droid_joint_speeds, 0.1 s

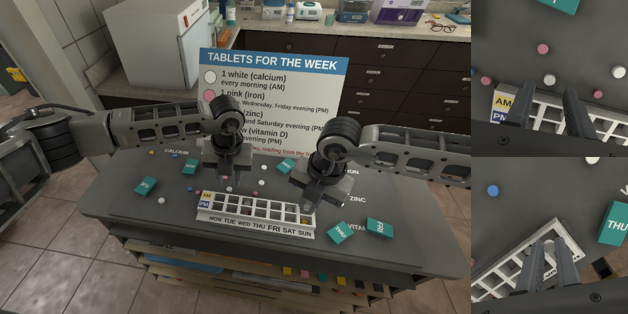R joints 76 33 -96 102 -105 79 -84, 411 -105 58, 0 0 -100, -41 -91 0, 14. L joints 67 28 -82 91 -111 87 -113, 448 94 53, 0 0 -100, 8 -100 0, 34. Torso joints 417. Base. Camera 118 15 509, 67 13 -73, 18 -98 0

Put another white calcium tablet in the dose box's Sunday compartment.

[-0.07, -0.02, -0.04, -0.06, -0.07, -0.07, -0.02, 0.91, -0.13, -0.05, -0.08, -0.15, -0.12, -0.18, -0.06, 0.69, 0.000, 0.000, 0.000, 0.00]
